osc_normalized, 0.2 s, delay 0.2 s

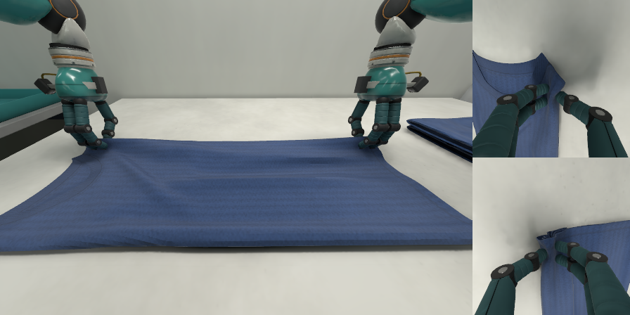R 514 -293 832, -24 -1 -97, -97 0 24, 10, tips 0 -14 144, 12 13 146, -12 13 146. L 511 307 831, -24 -1 -97, 97 0 -24, 10, tips 0 15 144, 12 -11 146, -12 -12 145. Base. Head 0 36. Camera 194 0 1017, 81 0 -59, 0 -100 0

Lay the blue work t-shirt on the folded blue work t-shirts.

[0.009, -0.001, 0.003, 0.000, -0.007, -0.001, 0.03, 0.000, 0.006, 0.002, 0.000, -0.006, 0.004, 0.000, 0.000, 0.000, 0.009, 0.002, 0.007, -0.004, -0.014, 0.000, 0.03, 0.000, -0.008, 0.001, 0.000, -0.011, 0.003, 0.000, 0.000, 0.000, 0.000, 0.000, 0.000, 0.000, 0.000]
